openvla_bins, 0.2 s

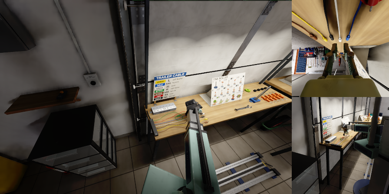R 516 145 921, 68 37 64, -27 -68 69, 19. Base. Camera 807, 0 -71 -71

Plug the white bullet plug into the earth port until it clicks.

137 128 132 129 129 129 51 128 128 128
